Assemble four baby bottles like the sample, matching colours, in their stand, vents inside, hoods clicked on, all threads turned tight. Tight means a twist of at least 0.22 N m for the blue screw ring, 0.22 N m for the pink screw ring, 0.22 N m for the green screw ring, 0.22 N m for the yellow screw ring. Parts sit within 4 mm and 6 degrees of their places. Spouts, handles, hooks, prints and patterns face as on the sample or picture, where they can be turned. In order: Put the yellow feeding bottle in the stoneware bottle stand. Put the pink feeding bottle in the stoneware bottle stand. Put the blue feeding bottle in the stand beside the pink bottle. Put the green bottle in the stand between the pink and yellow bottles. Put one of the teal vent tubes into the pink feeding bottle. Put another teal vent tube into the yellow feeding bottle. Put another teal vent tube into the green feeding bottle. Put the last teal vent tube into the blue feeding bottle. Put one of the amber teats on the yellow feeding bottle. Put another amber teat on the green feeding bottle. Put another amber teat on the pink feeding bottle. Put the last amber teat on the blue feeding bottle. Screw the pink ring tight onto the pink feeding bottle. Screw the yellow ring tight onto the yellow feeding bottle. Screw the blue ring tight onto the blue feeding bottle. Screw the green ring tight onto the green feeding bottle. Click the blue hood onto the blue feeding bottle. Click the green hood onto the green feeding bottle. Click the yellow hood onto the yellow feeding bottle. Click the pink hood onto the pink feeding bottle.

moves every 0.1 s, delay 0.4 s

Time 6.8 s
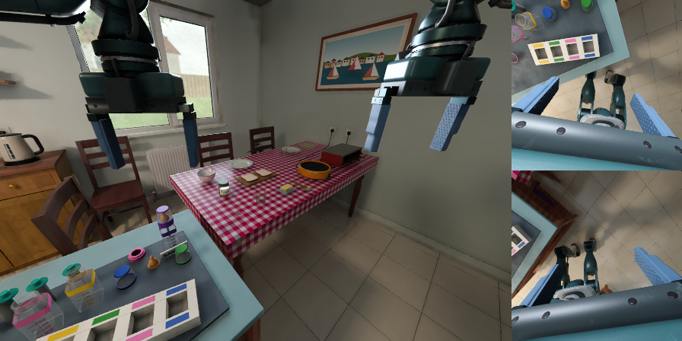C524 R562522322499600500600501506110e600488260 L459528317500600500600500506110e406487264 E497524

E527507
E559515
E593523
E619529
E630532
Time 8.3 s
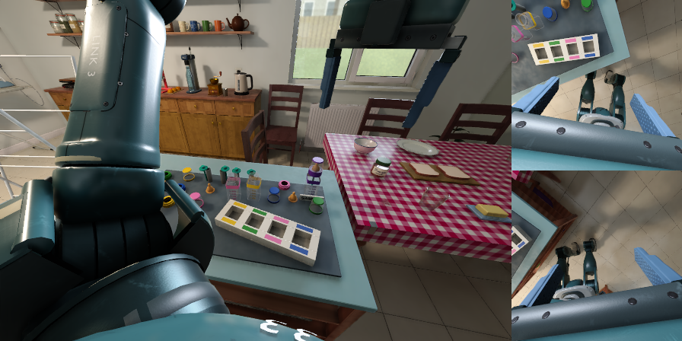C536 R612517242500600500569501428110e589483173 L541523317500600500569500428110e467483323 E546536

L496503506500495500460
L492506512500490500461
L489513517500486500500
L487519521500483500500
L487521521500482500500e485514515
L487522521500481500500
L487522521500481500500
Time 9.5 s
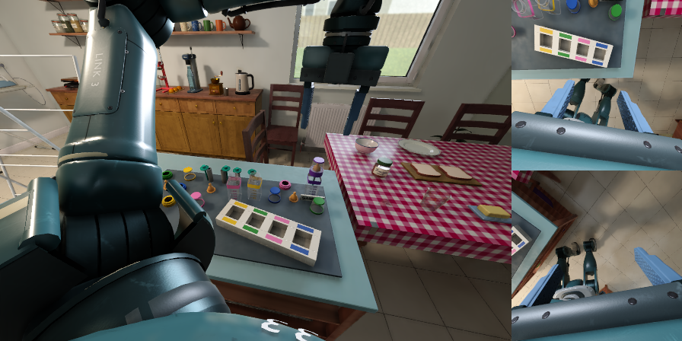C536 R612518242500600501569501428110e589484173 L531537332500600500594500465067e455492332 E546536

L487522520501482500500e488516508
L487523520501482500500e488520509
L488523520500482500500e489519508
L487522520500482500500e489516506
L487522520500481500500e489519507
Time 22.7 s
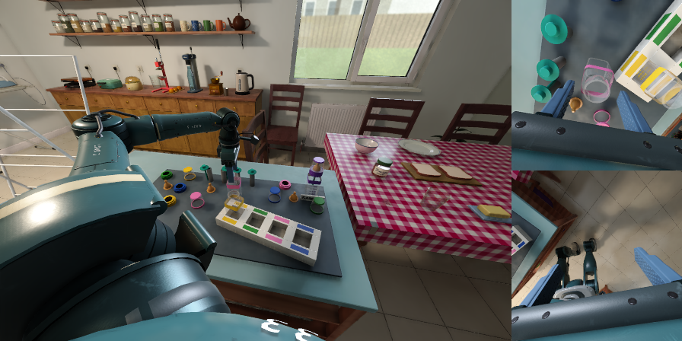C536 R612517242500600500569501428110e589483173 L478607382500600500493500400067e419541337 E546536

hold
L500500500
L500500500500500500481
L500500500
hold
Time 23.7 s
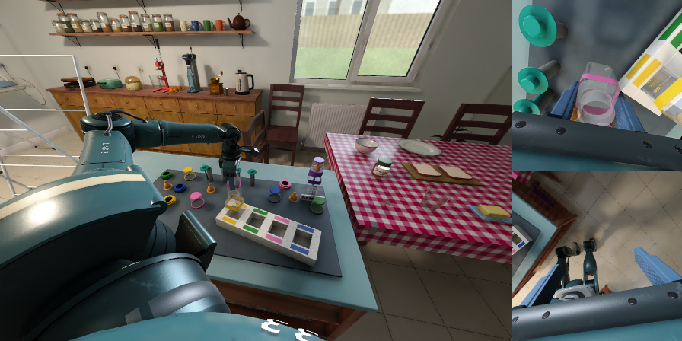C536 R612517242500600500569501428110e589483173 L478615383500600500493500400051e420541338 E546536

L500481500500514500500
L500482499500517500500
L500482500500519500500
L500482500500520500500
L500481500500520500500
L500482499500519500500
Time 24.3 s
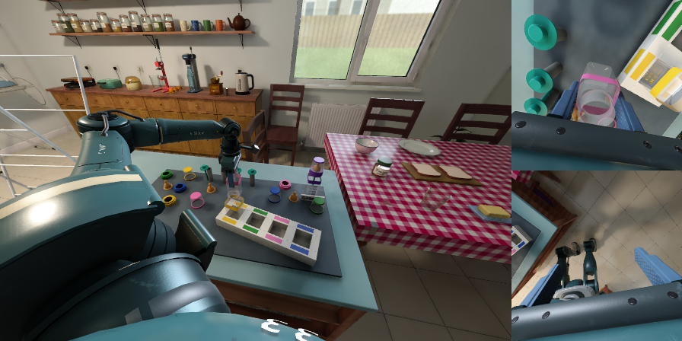C536 R612517242500600500569501428110e589483173 L478610383500600501482500402051e419541338 E546536

L501482498500519500500
L502482498500519501500
L503482497500519501500
L503482496500520500500
L504483496500520500500
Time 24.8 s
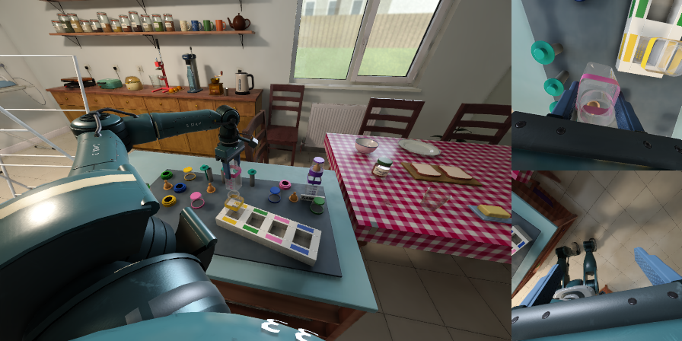C536 R612517242500600500569501428110e589483173 L478600382500600501448501414051e418540337 E546536

L505484495500519500500
L506484493500519500500
L507485492500519500500
L508486491500519500500
L509488489500520500500
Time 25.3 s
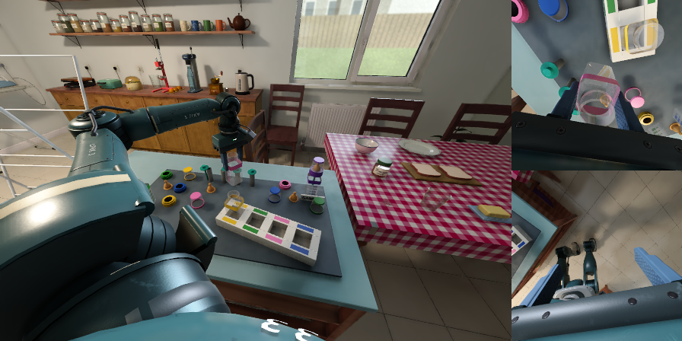C536 R612517242500600500569501428110e589483173 L480590381500600501419500441051e418539337 E546536

L510491488500520500500
L511493488499519500500
L511495487499519500500e505494502
L511496487500519500500e504494502
L512497486500519500500e504495502
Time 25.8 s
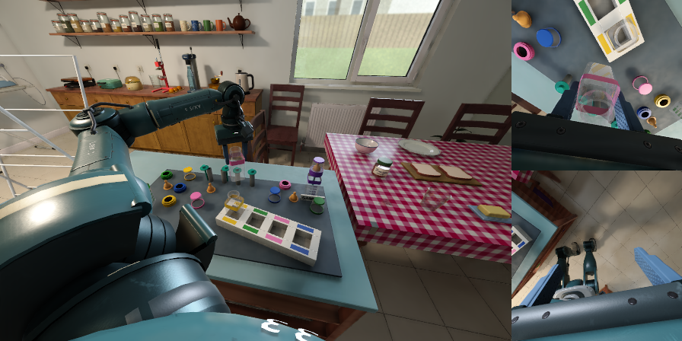C536 R612517242500600500569501428110e589483173 L483583376500600501404500471051e419538337 E546536

L512499486500519500500
L512500487500519500500
L512502486500520500500
L512503486500520500500
L512503487500519500500
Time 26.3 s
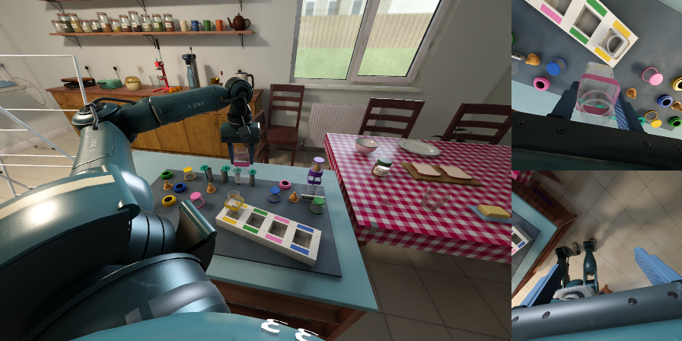C536 R612517242500600500569501428110e589483173 L489580369500600501400500507051e421536339 E546536

L512503487500519500500
L512504486500519500500
L511505487500519500500
L511505487500520500500
L512505487500520499500
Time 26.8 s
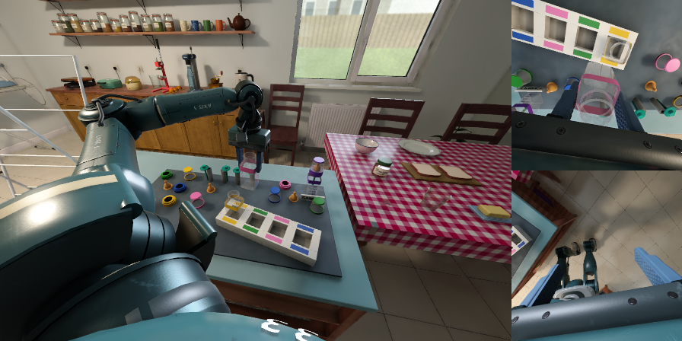C536 R612517242500600500569501428110e589483173 L496581362500600501409500542051e424534340 E546536

L512505487500519500500e507493503
L511505487500519500500
L511505487500519500500
L511507487499519500500
L511507488500519500500
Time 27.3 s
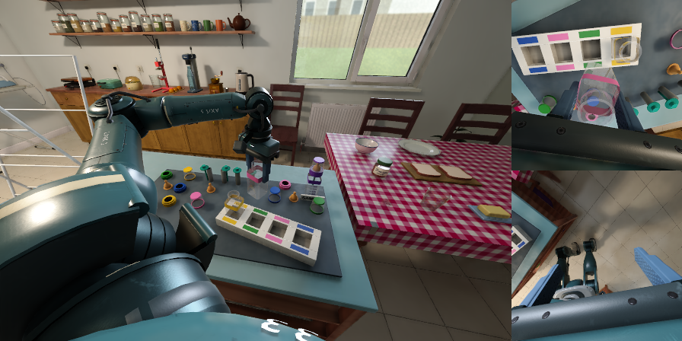C536 R612517242500600500569500428110e589483173 L502584354501600501431500572051e427533342 E546536

L511508488500519500500
L511508488500520500500
L511509488500520500500
L511509489500519500500
L509511489500519500500
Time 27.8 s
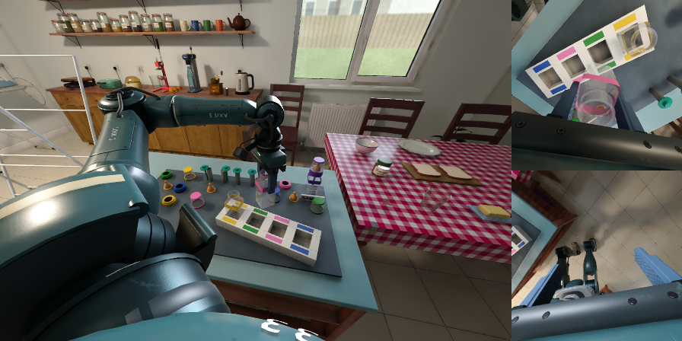C536 R612517242500600500569500428110e589483173 L509587347501600501464500593051e433531344 E546536

L509512490500519500500
L508513491500519500500
L507514492500519500500e509500503
L506516493500519500500e509501503
L505516495500519500500e508503503
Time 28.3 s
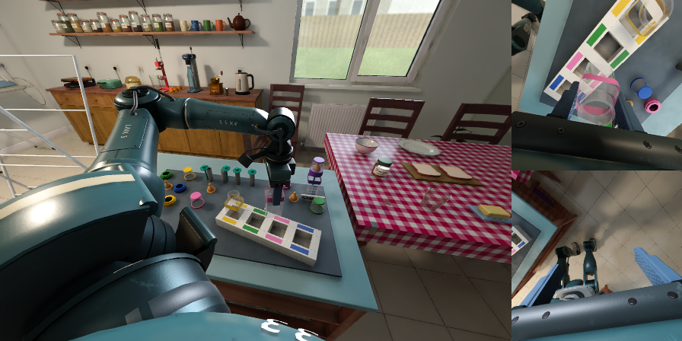C536 R612517242500600500569501428110e589483173 L514593340501600500499500600051e439531347 E546536

L502514497500516500500e505502501
L501511499500513500500
L501506500500507500500
hold
L500500500
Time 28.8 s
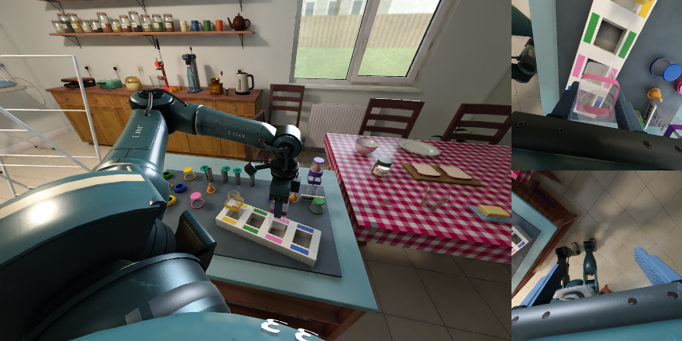C536 R612518242500600500569501428110e589484173 L517601337500600500534500594051e444532348 E546536

hold
hold
L500499499499501500500
L500500498498501501500
L500502498498501501500
L501504499
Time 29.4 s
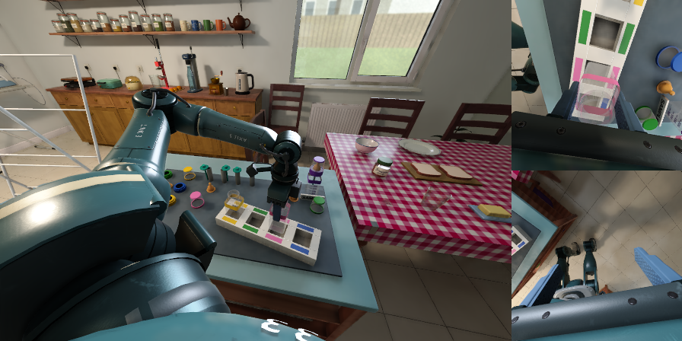C536 R612517242500600500569500428110e589483173 L517603337500600500542500591051e444531348 E546536

L500507500
L500511500
L500515500
L500517500
L500515500
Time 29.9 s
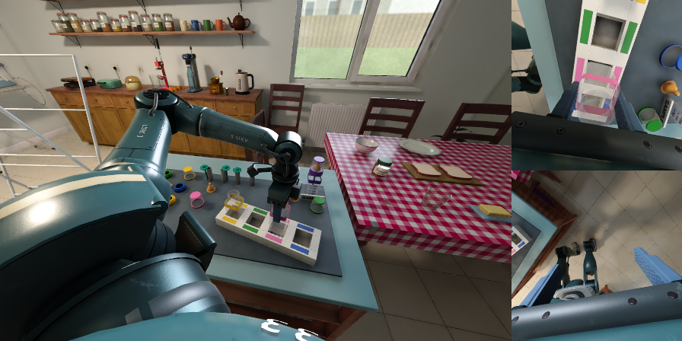C536 R612517242500600500569501428110e589483173 L518604336500600498544502590051e445532349 E546536

L500511500
L500506500
hold
hold
L500500500500500500510
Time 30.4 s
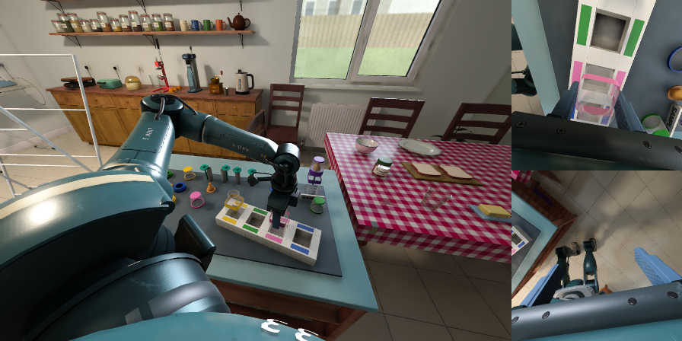C536 R612517242500600500569501428110e589483173 L518611336500600498544502590051e446534349 E546536

hold
hold
hold
L500497500
L500486500
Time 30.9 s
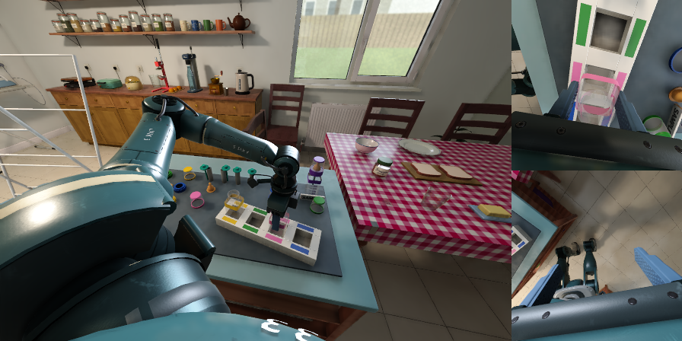C536 R612517242500600500569501428110e589483173 L517613336500600498544502590059e447535349 E546536

L499473500
L495463500
L488459501500500500506
L474465501e468493489
L460475503
L452486503
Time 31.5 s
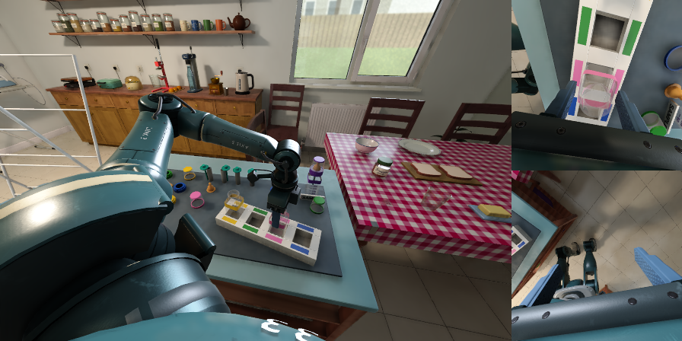C536 R612517242500600500569501428110e589483173 L517607336500600498544502590061e445533349 E546536

L448493504500501500500
L447498504
L447502504
L447504504
L447505504
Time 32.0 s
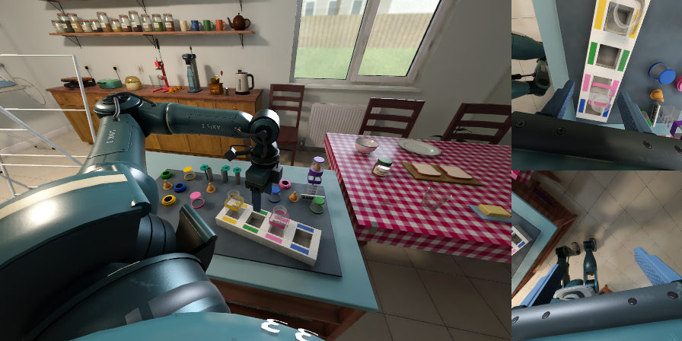C536 R612517242500600500569501428110e589483173 L499590337500600498544501590067e420537338 E546536

L447505504
L446505504500501501500e471514450
L446505504e474500449
L446505505e477488450
L447504505501500501500e481481452
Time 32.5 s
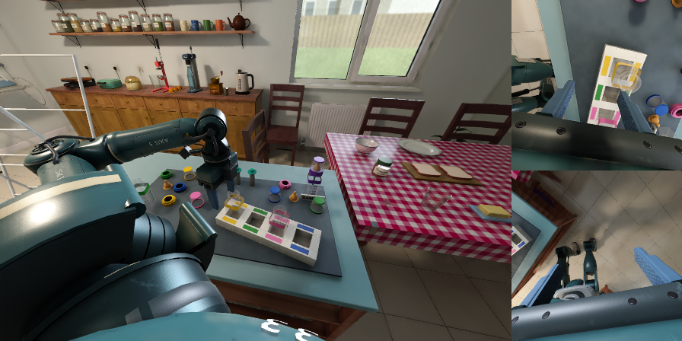C536 R612517242500600501569501428110e589483173 L471591340501600499545501590067e399554316 E546536

L447504504e486483455
L447503504e491492460
L447504504
L448504504500501500500
L448505504
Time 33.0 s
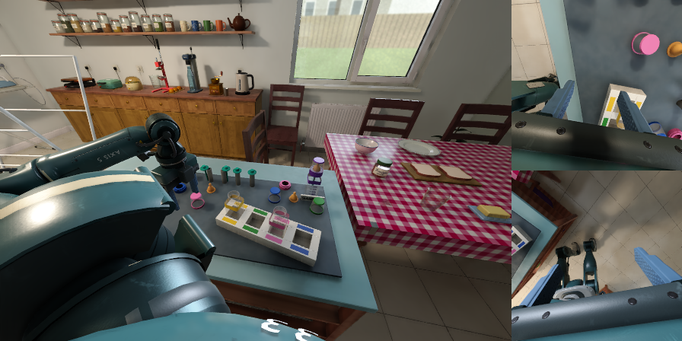C536 R612518242500600500569501428110e589483173 L445594342501600499545501589067e389551294 E546536

L448506504e499502480
L450506504e500504486
L458507504
L469508503
L483505501
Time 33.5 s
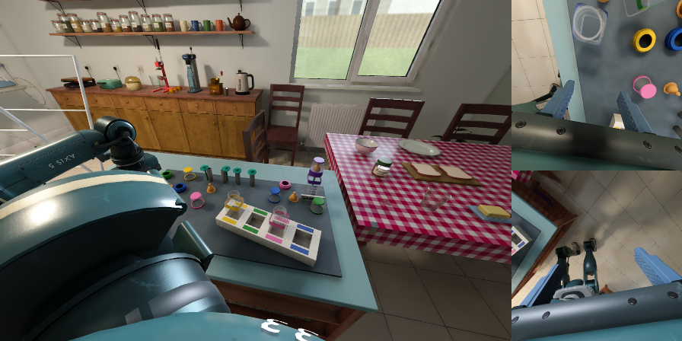C536 R612518242500600501569501428110e589484173 L414596345500600499546500589067e386549274 E546536

L494501500501500500500
hold
hold
hold
hold
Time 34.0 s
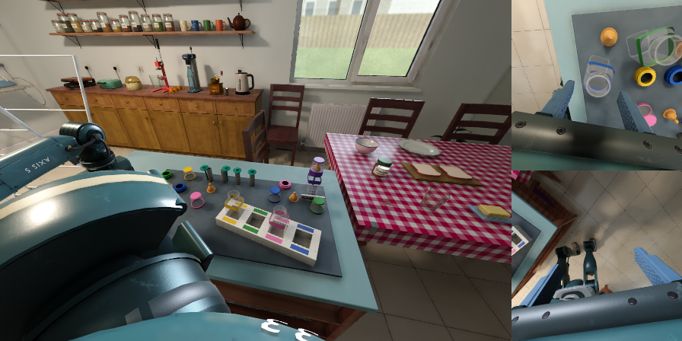C536 R612517242500600500569501428110e589483173 L397599346500600499546500589067e386549271 E546536

L501501501
hold
hold
hold
L501514501500501500500
L501528502e501509502
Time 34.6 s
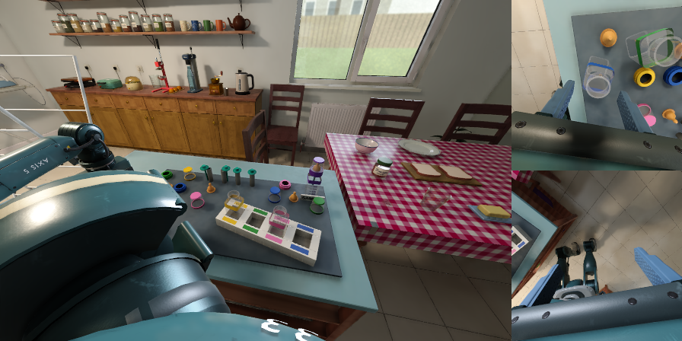C536 R612517242500600500569501428110e589483173 L397599346500600500546500589067e386549272 E546536

L500534502e501511501
L500531501500501501500e501509501
L500521500e501506501
L500510500
hold
L500501500
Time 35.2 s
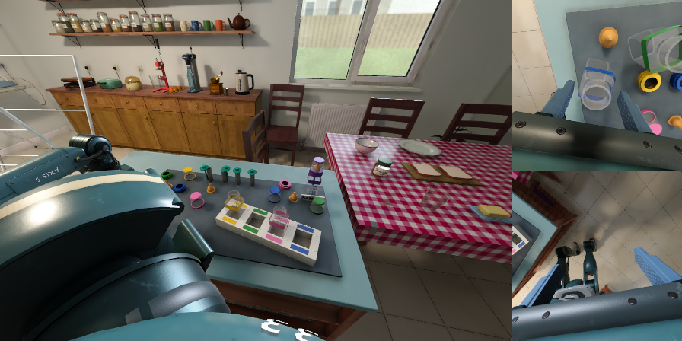C536 R612517242500600500569501428110e589483173 L397609347500600500547500588067e386552272 E546536

L500500500500500500481
hold
L500500500
hold
hold
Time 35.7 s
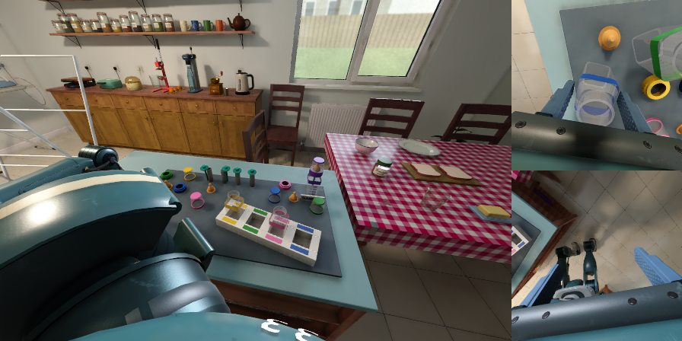C536 R612518242500600500569501428110e589483173 L397615347499600500548500588067e386554273 E546536

hold
L500501500500500500495
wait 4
L506492499
L514483498
L529478496500499500500e499496500
L543478494e500500506
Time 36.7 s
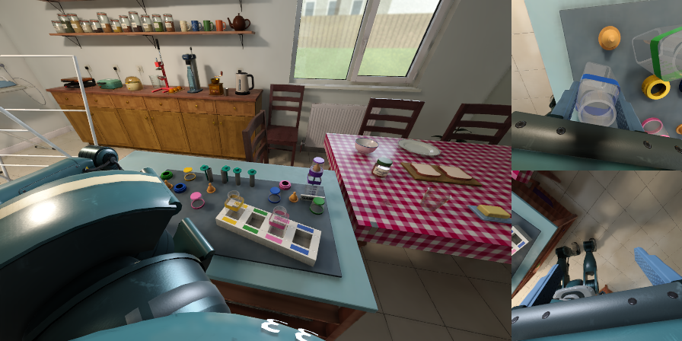C536 R612518242500600501569501428110e589483173 L397615347500600500548500588051e386554273 E546536

L550479494
L553481493
L553483492e501499521
L553483493
L554483494500499499500
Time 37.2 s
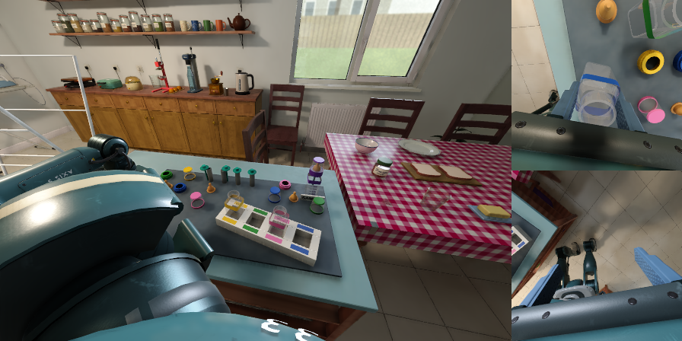C536 R612517242500600500569501428110e589483173 L414604345499600501547500588051e386552275 E546536

L554483493500499500500e507496541
L553483493e510497545
L553482493e516495550
L553482493e519492552
L554483493500499499500
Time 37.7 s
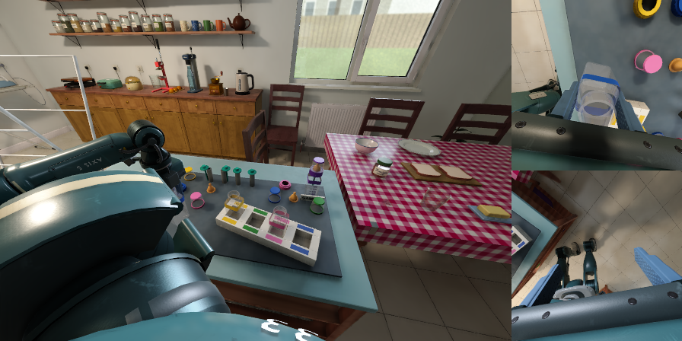C536 R612518242500600500569500428110e589483173 L441596341500600500546500589051e387550286 E546536

L554483493
L553483493
L553483493500499500500
L554483493
L554483494
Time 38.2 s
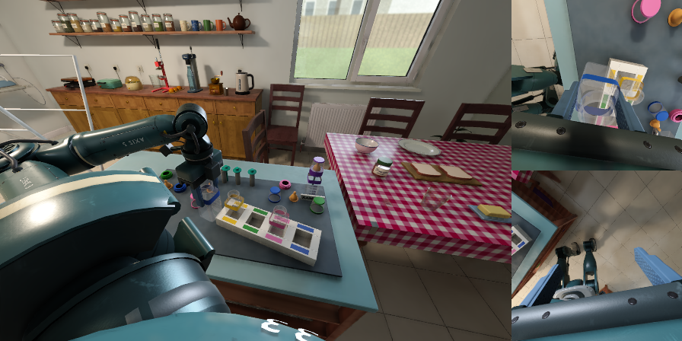C536 R612517242500600500569500428110e589483173 L472586336500600500546500589051e400545319 E546536

L554483493e555482533
L554484493500499499500e556480526
L555487493e558481520
L555495492
L553505493
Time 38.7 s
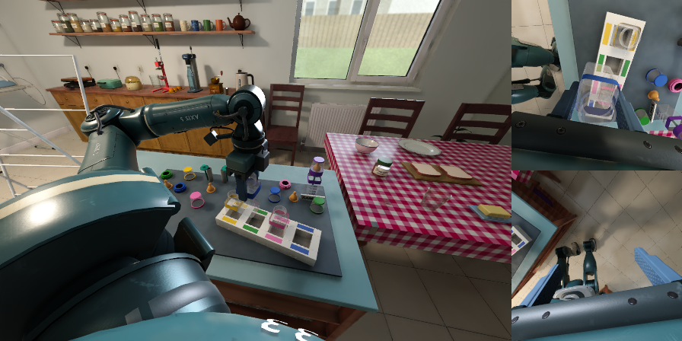C536 R612517242500600500569500428110e589483173 L498578333499600500545501589051e422539340 E546536

L546522494
L538537496
L525548498501499499500
L513553499
L505548500
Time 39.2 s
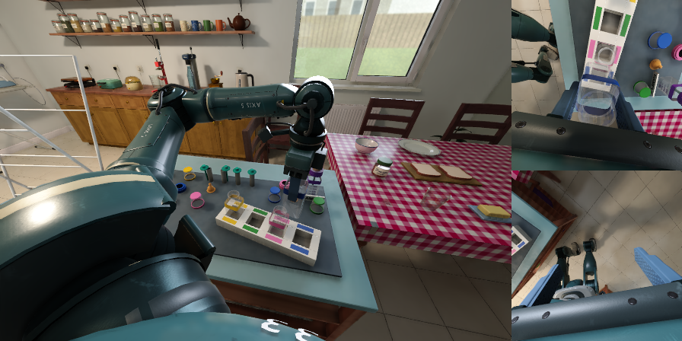C536 R612517242500600500569500428110e589483173 L527576328499600500544501590051e453531350 E546536

L501538500e500514501
L500521501e500505500
hold
hold
L499499500
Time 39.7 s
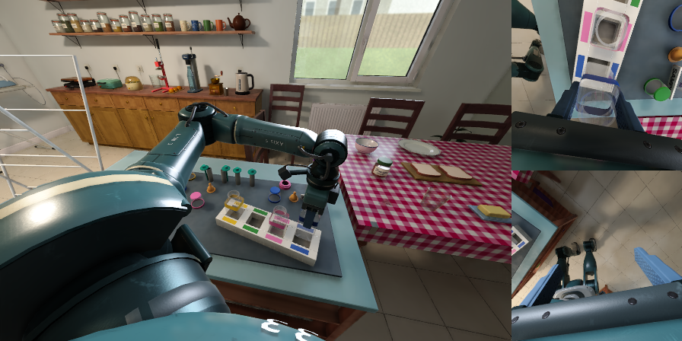C536 R612517242500600500569501428110e589483173 L537602327500600500543500590051e465541351 E546536

hold
L499502499
L498504499
L498508500
L500511500
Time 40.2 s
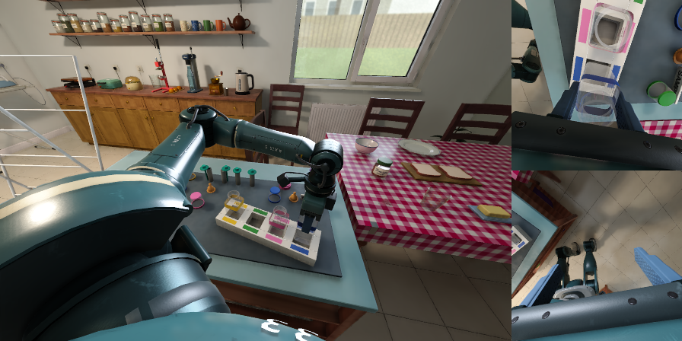C536 R612517242500600500569501428110e589483173 L536604327500600501543499590051e465541351 E546536

L500515500
L500517500
L500515500
L500511500
L500506500
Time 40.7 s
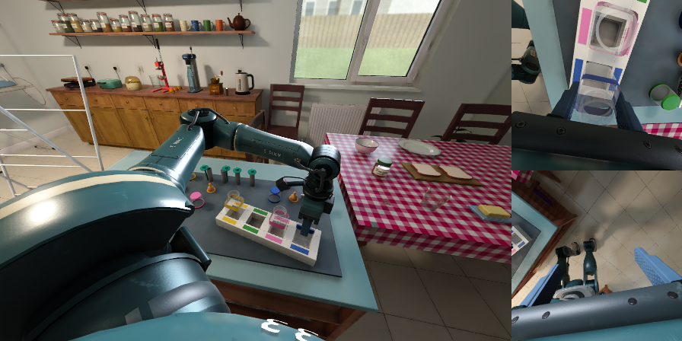C536 R612517242500600500569501428110e589483173 L536607327500600501543499590051e465543351 E546536

hold
hold
hold
hold
L500500500500500500510
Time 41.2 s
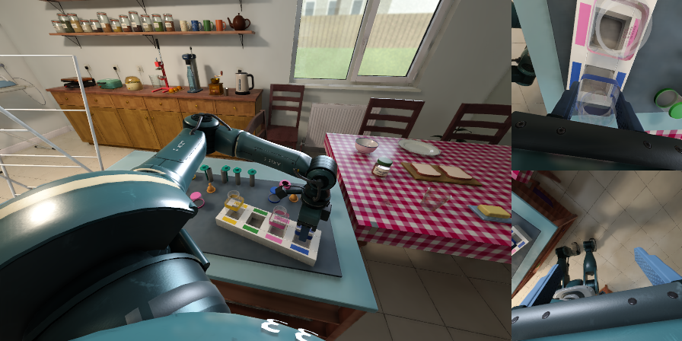C536 R612517242500600500569501428110e589483173 L536613327500600501543499590051e465546351 E546536

hold
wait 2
L500492500
L500477500
L496466501500497499500
L489463503500491500500
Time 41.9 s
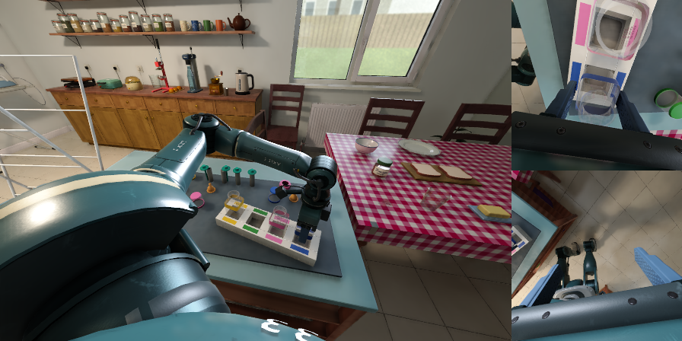C536 R612517242500600500569501428110e589483173 L536613327500600501543499590061e465546351 E546536

L477468507500486500500
L464477511500483500500
L455487513499481500506
L452493514499480500500
L451497514500480501500
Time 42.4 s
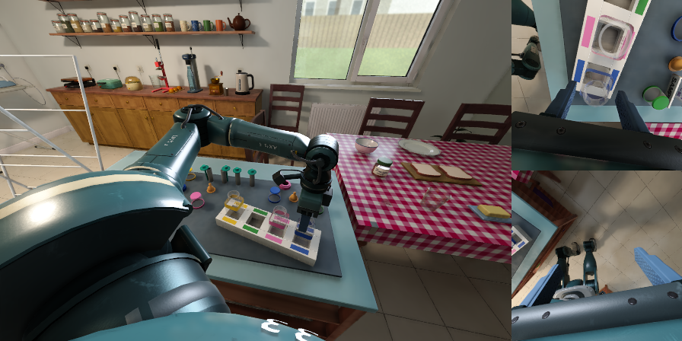C536 R612518242500600501569501428110e589483173 L531598329501600501532499595061e459540351 E546536

L451499514500480501500
L451501515500481500500
L451502515500481500500
L451502515500480501500
L452502514500480501500
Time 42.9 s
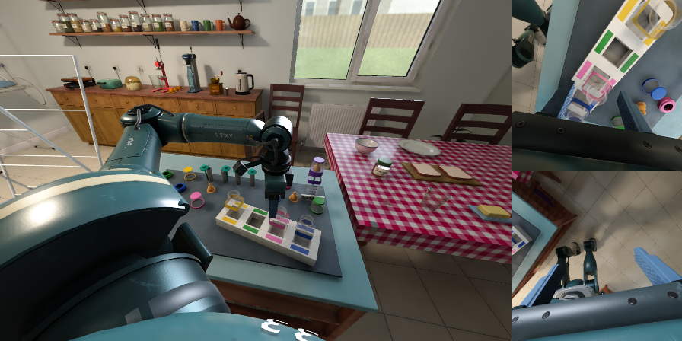C536 R612517242500600501569501428110e589483173 L506594336500600500496500600067e430540344 E546536

L452502514500481500500
Re500500500 L451501515500481500500e466508463
L451501515500480501500
L452502515500480500500
L451502514499481500500
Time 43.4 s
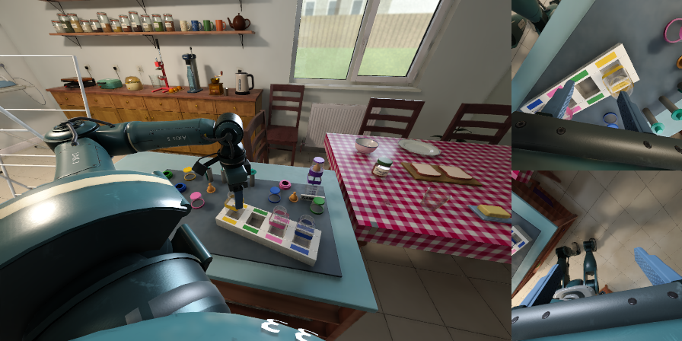C536 R612517242500600501569501428110e589483173 L480595344501600500461500592067e406543326 E546536

L451501514500481500500
L451501515500480501500e488505473
L452502515500480501500e491506477
L452502515500480500500e492504478
L451502514500481500500e493501480
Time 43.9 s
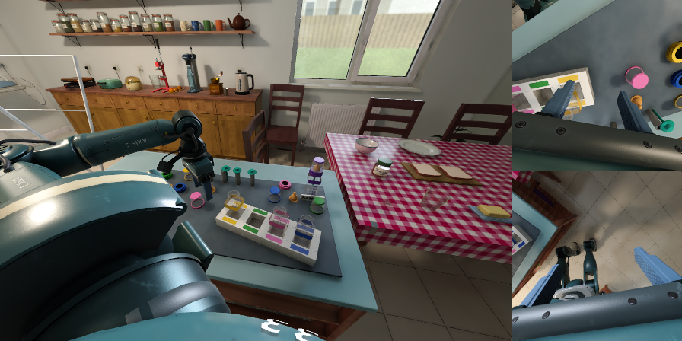C536 R612517242500600501569501428110e589483173 L453595353501600500430500572067e393545307 E546536

L451501514500481500500e495502484
L452502515500480501500
L452502515500480501500
L452502515500481501500
L452502515500481500500e500501500
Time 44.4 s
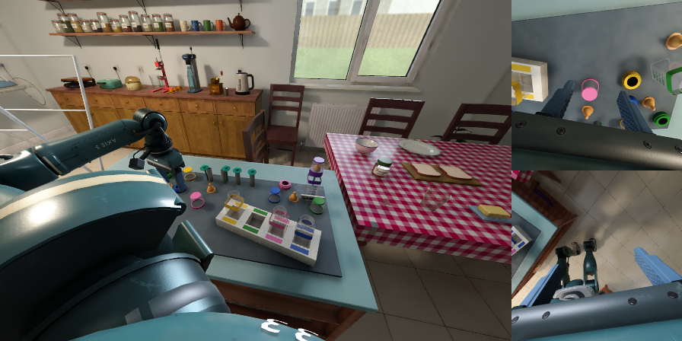C536 R612518242500600501569501428110e589483173 L427596361501600500409501542067e389548296 E546536

L452503515500480500500e501502503
L456505514500482500500e502503506
L465506511501486501500
L477505508501490501500
hold
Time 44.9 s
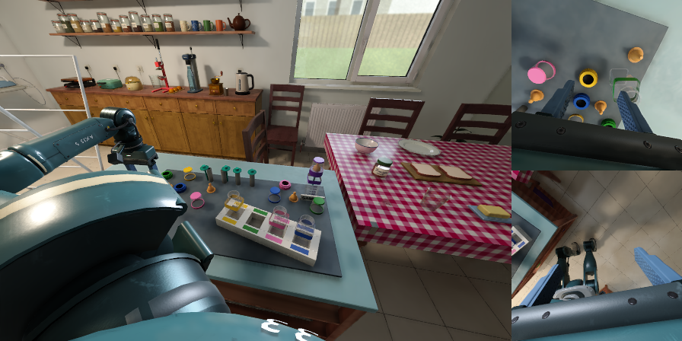C536 R612517242500600501569501428110e589483173 L403597368501600499400501510067e388547294 E546536

L498501501
hold
hold
L500514502
L500528504
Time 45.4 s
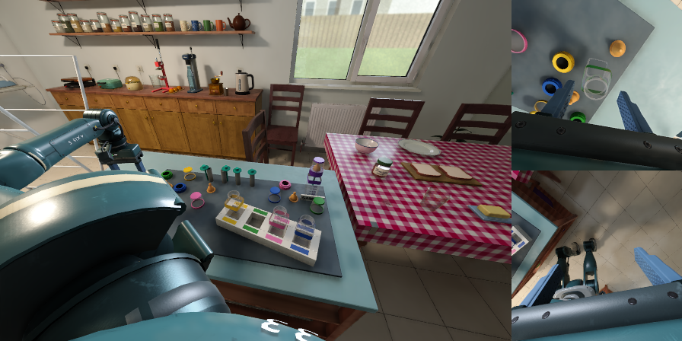C536 R612517242500600500569501428110e589483173 L390599372500600500400500490067e389547297 E546536

L500534503
L501531501500499501500e501507501
L501521500e501507500
L500510500
L499504500
hold
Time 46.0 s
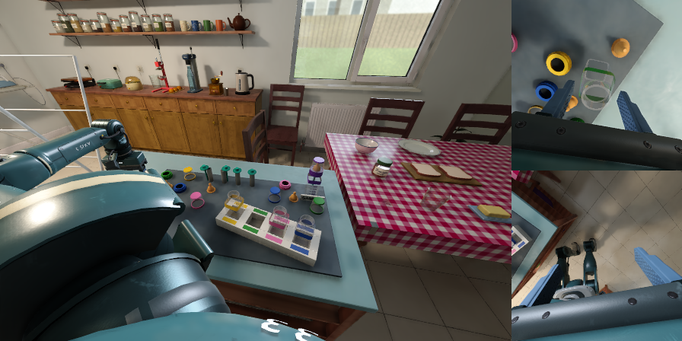C536 R612517242500600500569501428110e589484173 L390610373500600500400500490067e390549298 E546536

hold
L500499500500500500481
L500500500
hold
hold
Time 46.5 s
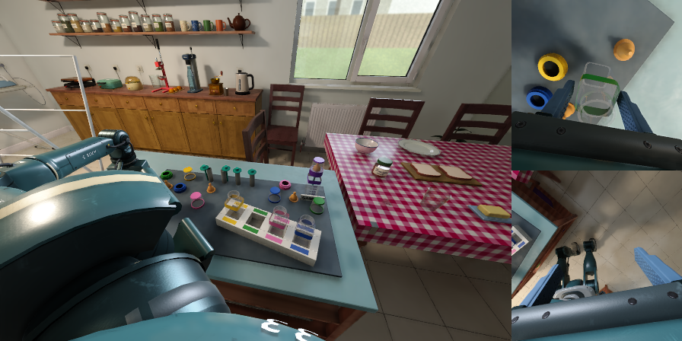C536 R612518242500600500569501428110e589483173 L390615373499600500401499490067e390550298 E546536

hold
hold
L500500500500500500495
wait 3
L504490498501499500500
L510481497501497500500
L525476493500493500500
L540476490499490500500e498497494
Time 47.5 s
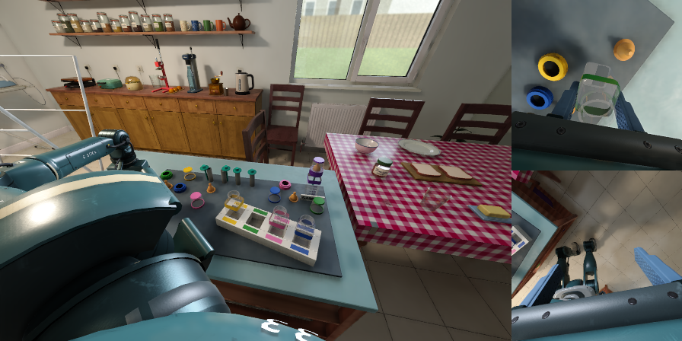C536 R612517242500600500569501428110e589483173 L390615373499600500401499490051e390550298 E546536

L548477488499489500500e499501496
L550479487500489500500
L551480487500488499500
L552480486499488499500
L552479487499489500500e505500515
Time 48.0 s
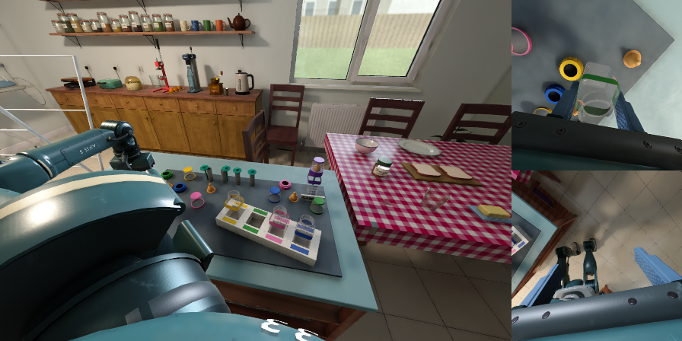C536 R612517242500600500569500428110e589483173 L400606371499600501402499480051e389548296 E546536

L551479487500489500500e507501519
L551479488500488499500e507499520
L551480487499488499500e510498525
L551479488500488500500e514497530
L551480487500488500500
